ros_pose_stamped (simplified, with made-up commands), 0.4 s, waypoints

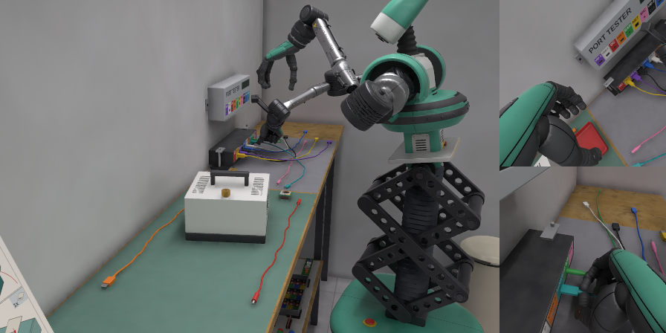R 581 26 27, 52 5 -85, 7 -100 -1, 0, tips 15 38 106, 19 53 108, 7 44 67, -10 41 59, -22 40 54. L 371 331 308, 0 0 -100, -100 0 0, 61, tips 15 -9 125, 21 -85 126, 4 -85 125, -12 -86 122, -27 -87 110. Base. Camera -232 1736 538, 42 -85 -30, -89 -45 1
right_pose: {position: {x: 0.5805, y: 0.0259, z: 0.0269}, orientation: {x: -0.962, y: -0.035, z: -0.271, w: 0.014}}
right_gripper: {position: 0.0000}
right_thumb: {thumb_x: 0.0149, thumb_y: 0.0378, thumb_z: 0.1060}
right_index: {index_x: 0.0188, index_y: 0.0534, index_z: 0.1082}
right_middle: {middle_x: 0.0068, middle_y: 0.0437, middle_z: 0.0669}
right_ring: {ring_x: -0.0100, ring_y: 0.0414, ring_z: 0.0594}
right_little: {little_x: -0.0218, little_y: 0.0401, little_z: 0.0540}
left_pose: {position: {x: 0.3708, y: 0.3313, z: 0.3085}, orientation: {x: -0.707, y: 0.707, z: -0.001, w: 0.001}}
left_gripper: {position: 0.0606}
left_thumb: {thumb_x: 0.0153, thumb_y: -0.0092, thumb_z: 0.1245}
left_index: {index_x: 0.0209, index_y: -0.0850, index_z: 0.1256}
left_middle: {middle_x: 0.0041, middle_y: -0.0847, middle_z: 0.1253}
left_ring: {ring_x: -0.0124, ring_y: -0.0856, ring_z: 0.1216}
left_little: {little_x: -0.0270, little_y: -0.0871, little_z: 0.1095}
base: {forward: 0.0000, left: 0.0000, turn_left: 0.000}

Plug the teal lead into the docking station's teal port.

right_pose: {position: {x: 0.5794, y: 0.0253, z: 0.0273}, orientation: {x: -0.962, y: -0.034, z: -0.271, w: 0.014}}
right_gripper: {position: 0.0097}
right_thumb: {thumb_x: 0.0176, thumb_y: 0.0282, thumb_z: 0.1067}
right_index: {index_x: 0.0169, index_y: 0.0655, index_z: 0.1079}
right_middle: {middle_x: 0.0068, middle_y: 0.0417, middle_z: 0.0720}
right_ring: {ring_x: -0.0100, ring_y: 0.0387, ring_z: 0.0640}
right_little: {little_x: -0.0203, little_y: 0.0380, little_z: 0.0579}
left_pose: {position: {x: 0.3731, y: 0.3317, z: 0.3075}, orientation: {x: -0.707, y: 0.707, z: 0.000, w: 0.000}}
left_gripper: {position: 0.0607}
left_thumb: {thumb_x: 0.0154, thumb_y: -0.0089, thumb_z: 0.1245}
left_index: {index_x: 0.0209, index_y: -0.0844, index_z: 0.1256}
left_middle: {middle_x: 0.0041, middle_y: -0.0844, middle_z: 0.1253}
left_ring: {ring_x: -0.0124, ring_y: -0.0858, ring_z: 0.1216}
left_little: {little_x: -0.0270, little_y: -0.0872, little_z: 0.1095}
base: {forward: 0.0005, left: 0.0001, turn_left: 0.000}
